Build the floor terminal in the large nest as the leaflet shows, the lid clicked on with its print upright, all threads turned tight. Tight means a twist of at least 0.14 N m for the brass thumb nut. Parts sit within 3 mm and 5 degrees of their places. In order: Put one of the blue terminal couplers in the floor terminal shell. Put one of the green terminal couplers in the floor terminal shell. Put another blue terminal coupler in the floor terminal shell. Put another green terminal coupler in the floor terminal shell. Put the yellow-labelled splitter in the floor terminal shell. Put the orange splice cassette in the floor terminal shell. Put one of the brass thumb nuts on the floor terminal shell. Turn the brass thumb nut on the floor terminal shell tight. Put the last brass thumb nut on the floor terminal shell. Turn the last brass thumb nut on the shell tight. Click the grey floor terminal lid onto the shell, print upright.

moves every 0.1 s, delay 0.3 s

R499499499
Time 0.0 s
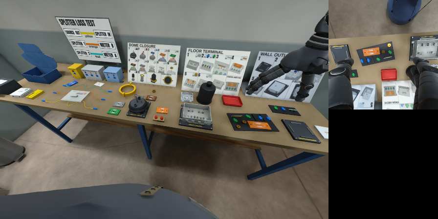C548 R616575337500600500405500532152t500408677i515590678m485590678e645448235

hold
R499498499
R499497499
R500497499
R501497498501501500500
R502497498
R503496497501501500500
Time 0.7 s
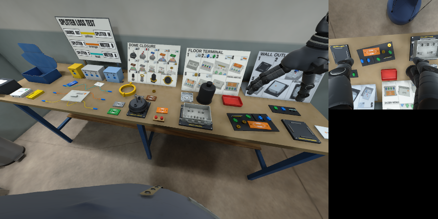C548 R616575337500600500405500532152t500408677i515590678m485590678e645448235

R504496497
R505495497501501500500
R505495497501501500500
R506494496501502500500e503501490
R506494495501502500500e503501489
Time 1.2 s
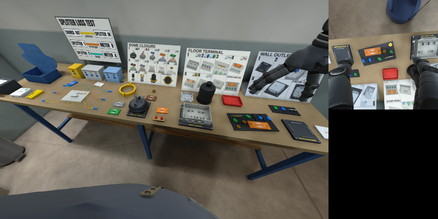C548 R619574336500600502406499533152t500408677i515590678m485590678e646449232

R507494495502501501500e505502488
R508494495502501501500
R509493494502502500500
R509493493502503500500
R509493493
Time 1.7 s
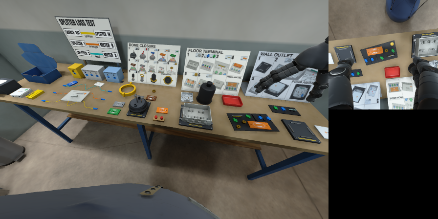C548 R623572334498600505407497535152t500408677i515590678m485590678e647449226

R510493493502502501500e505503485
R510493493502503501500e505504483
R510493492502503501500e506505482
R511493492502502501500e507506482
R511493492503502501500e508507481
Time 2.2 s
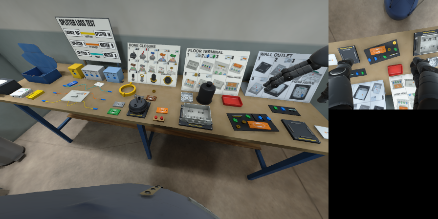C548 R629569331497600508408494539152t500408677i515590678m485590678e650450218

R511494491503503501500e508508480
R511493490503503501500e507508480
R511493490502502501500e508509480
R512494490503502501500e508510479
R512495490503503502500e508510478
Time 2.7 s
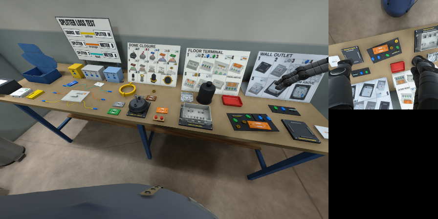C548 R635566327495599513411490543152t500408677i515590678m485590678e653453208

R511495489503503502500
R511495489503503502500
R511496489503502502500
R511496489503502502500e507513478
R510497489503502502500e507513478
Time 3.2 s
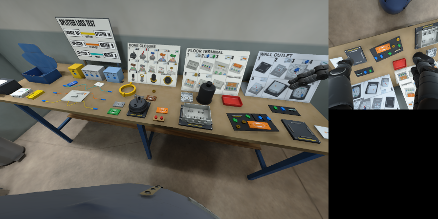C548 R643563322492598519413484547152t500408677i515590678m485590678e656458196

R509497489503502503500e508516478
R509498490504502503500e509519478
R509499490504503503500e509519478
R508500490503502503500
R507500490503502503500
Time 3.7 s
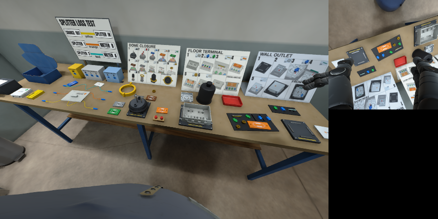C548 R649562316488596526416476549152t500408677i515590678m485590678e660465183

R506501491504502503500
R505502491504501503500
R504502492504501504500
R504503494504501504500e509524483
R503504494503501504500
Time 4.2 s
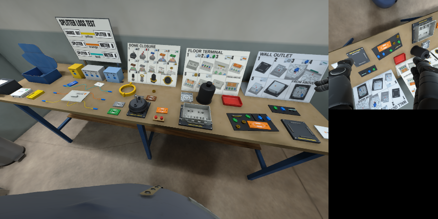C548 R654563312483593533420467550152t500408677i515590678m485590678e665476172

R501504495503500504500
R501504496504500504500
R500505497504500504500
R499505497504500504500
R497505499504499504500e511533490
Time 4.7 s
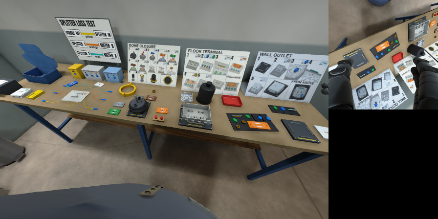C548 R656565309476589540423458548152t500408677i515590678m485590678e670489163

R496506501504499504500e512535492
R495506502504499504500e511534494
R494505503504498504500e510532495
R492505504504498505500e510532497
R491506506504498505500e510532499
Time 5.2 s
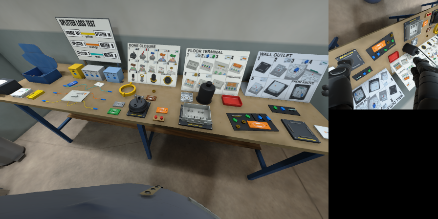C548 R655569309469583546427448544152t500408677i515590678m485590678e675504158

R490505507504497504500e510531501
R488505508504497504500e509530503
R487504509504496504500e508526505
R485504510504496504500e508527507
R484503512504496503500e509527509
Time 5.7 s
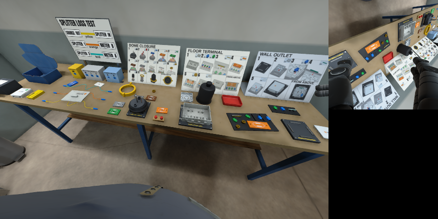C548 R651572312460576551430439536152t500408677i515590678m485590678e680522157

R483503512504496503500e508525510
R483502512504496503500e506522511
R482502513504495503500e507521511
R480501513503495503500e507520515
R480501513503495503500e506518516
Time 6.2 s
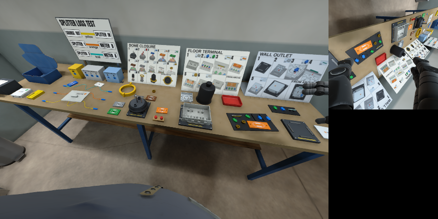C548 R644575318451569553432432527152t500408677i515590678m485590678e686537163

R481502513502495503500
R482501513502495503500
R483503512501496502500
R484502512500496502500
R484503511500496502500
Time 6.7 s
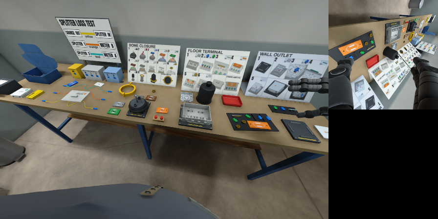C548 R634576325443564552434427517152t500408677i515590678m485590678e690549172

R485504511499497501500e504505516
R486504510499497501500e503501516
R485504511498496501500e505501520
R485506511497496500500e504502523
R486503511497496500500e505500524
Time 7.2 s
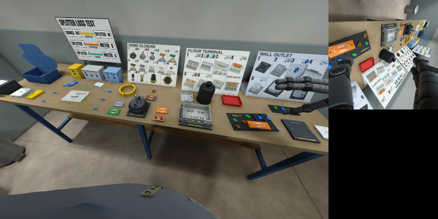C548 R627579331437562548435425513152t500408677i515590678m485590678e693557183

R485502512497496499500e502497525
R485504511497497499500e503499523
R486502509498497499500e503498520
R487502508497497498500e502497522
R487503508497497498500e502495521
